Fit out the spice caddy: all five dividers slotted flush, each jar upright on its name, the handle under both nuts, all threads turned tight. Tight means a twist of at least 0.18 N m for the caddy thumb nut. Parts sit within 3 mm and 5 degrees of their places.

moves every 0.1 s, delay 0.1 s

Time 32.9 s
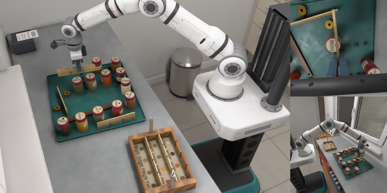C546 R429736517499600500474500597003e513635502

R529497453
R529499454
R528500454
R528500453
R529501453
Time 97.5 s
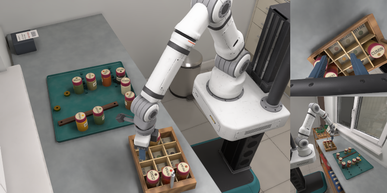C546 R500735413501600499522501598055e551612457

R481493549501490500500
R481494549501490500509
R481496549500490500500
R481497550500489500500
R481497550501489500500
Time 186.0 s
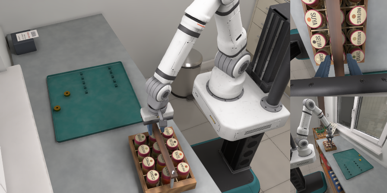C546 R513733430501600500404500474038e562604468

R467482517500515500500
R459491520500518500500
R459497521500518500500
R460502521500518500500
R459504521501519501503
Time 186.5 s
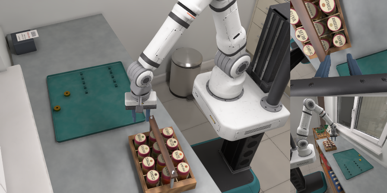C546 R494726439501600499400501502038e554606472

R459506521501519501500
R459507521500518500500
R459508521500518500500
R459509521500518501500
R460510520501518501500
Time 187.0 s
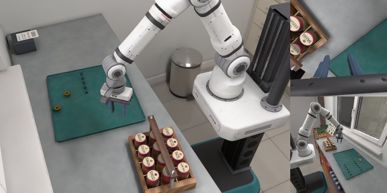C546 R472730451501600499407501537041e539613474

R460510521501519500500
R459511521500519500500
R459511521500518501500
R460511521500518501500
R460512521500519501500
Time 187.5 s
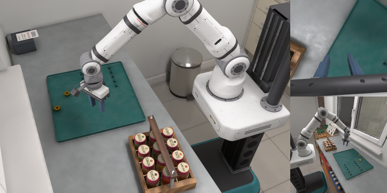C546 R452735461501600499423501564041e526622477

R459513521500519501500
R459513521500518500500
R459513520500518500500
R459513521500518501500
R460513521501518501500
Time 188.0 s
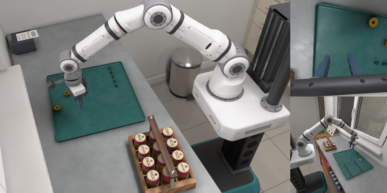C546 R428743474501600499452501588041e508642483

R460514521501519501500
R459515520500519500500
R461514520500517500500
R469511516500514501500
R478507511500510501500
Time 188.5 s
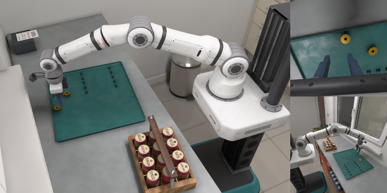C546 R407750485501600500484501599041e495669488

R489503505500505501500
hold
hold
R500499500
hold
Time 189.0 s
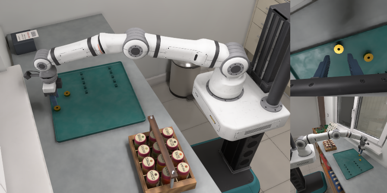C546 R403751487500600499491501600041e494675489

R500501500
R501509500
R501519500
R501527500
R501528500
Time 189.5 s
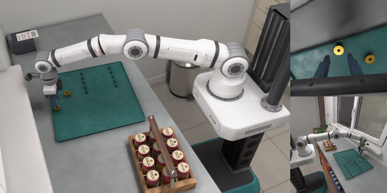C546 R403755487500600499491501600041e493677489

R500522500
R500515500
R500507500
hold
hold
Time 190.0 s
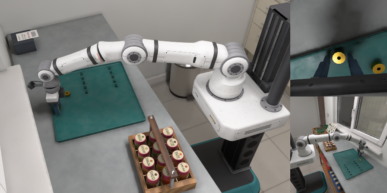C546 R403766487500600499491501600041e492682489

R500500500500500500477
hold
hold
hold
hold
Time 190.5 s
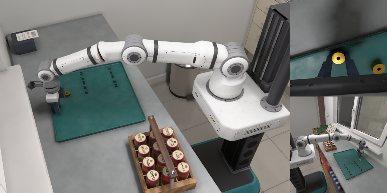C546 R403766487500600499491501600029e492683489

hold
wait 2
R500486500
R502473499500499500500
R512466491500493500500
R522468482500487500500
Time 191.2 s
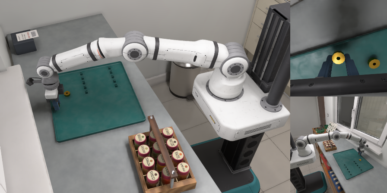C546 R405757486500600499486501599029e494673488

R528472476500483500500
R531479475500482499500
R532484475500481499500
R532486475500481500500
R532486474500481500500
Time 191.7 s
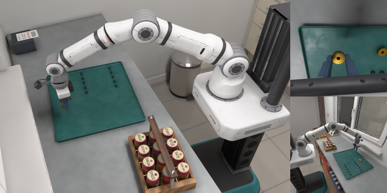C546 R421746472499600500454500589029e505648481

R531487474500481499500
R531488474500481499500
R531489475500482500500
R531489475500482500500
R531489474500481499500
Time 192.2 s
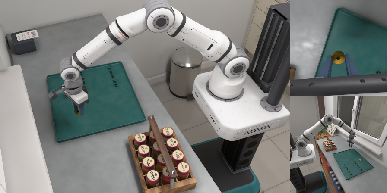C546 R437740458499600500426500568029e516634474

R531489474500481499500
R531490475500481499500
R531490475499482500500
R531490474499482500500
R531490475500481500500
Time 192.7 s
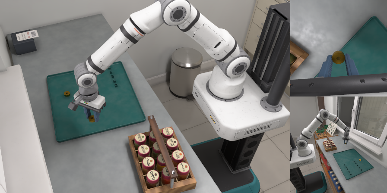C546 R454735444500600499407500538029e527624469

R531491475500481499500
R531491474500481499500
R531491474500481500500
R531491474500482500500
R531491475500482499500
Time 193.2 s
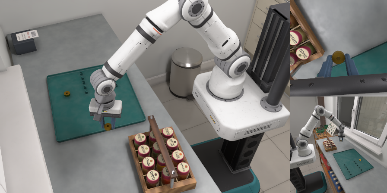C546 R471730430500600500400500503029e538617464

R531491475500481499500
R531492475500481500500
R531492474499481500500
R531492474499482500500
R531492475500482499500
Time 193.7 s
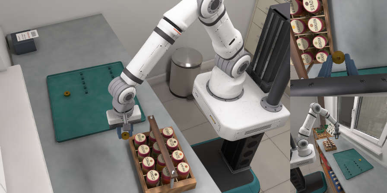C546 R486726417500600500404500471029e547613460

R531491475500481499500
R530492474500481500500
R531492474500481500500
R531492474500481500500
R531492475499482499500
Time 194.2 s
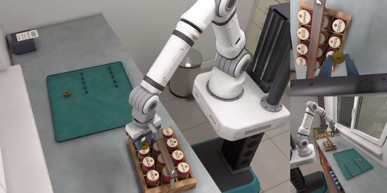C546 R503722403500600500420500439029e556610457

R531493475499482499500
R530493474500481500500
R530492474500481500500
R529493476500483500500
R524494481500486500500
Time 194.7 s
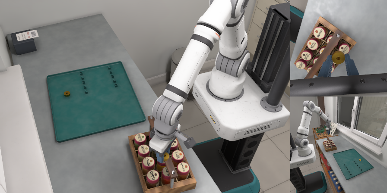C546 R521718388500600500449500414029e565609452

R516496486500490499500
R508498493499495499500
hold
R501499501500500500500
hold
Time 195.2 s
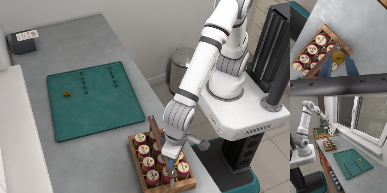C546 R525717384501600500457500410029e567609451

R500501500
R500510500
R501519499
R501523499
R501523500
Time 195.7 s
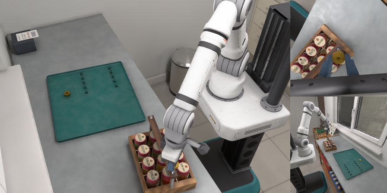C546 R526723384501600500457500410029e565611448

R500517501
R500511500
R500507500
R500506500
R500506500
